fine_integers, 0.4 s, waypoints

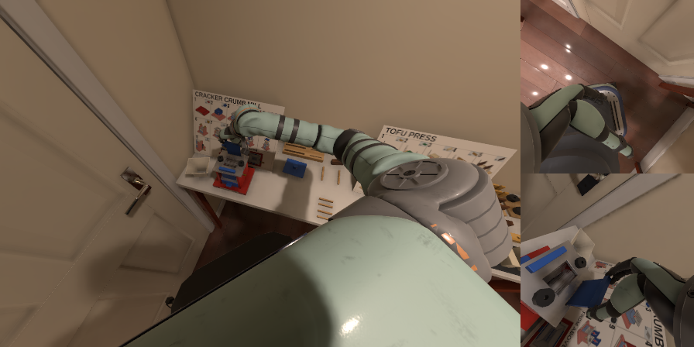R 515 -161 1053, 22 -24 -95, 71 70 -1, 59, tips 13 3 105, 17 78 105, 3 72 105. L 160 205 618, 53 -68 -51, 27 -43 86, 81, tips 13 10 103, 18 -89 104, 3 -90 105. Base. Head -29 57. Camera 53 -34 1562, 47 -26 -84, -48 -88 0
51484,-16141,105323,10974,26126,-1917,5937,1257,327,10493,1724,7805,10510,267,7244,10482,16039,20477,61774,20348,6399,4314,8060,1273,1035,10330,1779,-8907,10424,343,-8956,10524,0,0,0,-4986,9989

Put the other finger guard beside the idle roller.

51469,-16196,104983,10984,26132,-1907,4445,1399,2217,10400,1536,6090,10464,446,7123,10466,16049,20493,61766,20348,6394,4323,8060,1268,1031,10332,1784,-8904,10426,342,-8953,10525,0,-10,0,-4985,9986
